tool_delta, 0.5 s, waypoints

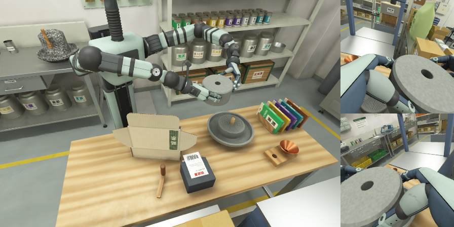R 183 452 624, 65 47 59, 62 11 -78, 81, tips 12 -18 100, 20 91 104, 5 90 105, -9 34 55. L 261 447 686, -70 49 -52, -64 -11 76, 81, tips 9 20 99, 20 -91 104, 5 -90 106, -8 -34 55. Base. Camera 747, 0 68 73, 100 0 0

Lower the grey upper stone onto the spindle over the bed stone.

R519491508501503498500t523532505i507485503m500500500r500500500 L520507512498500503500t527466506i501535504m503509502r500500500 B532583474
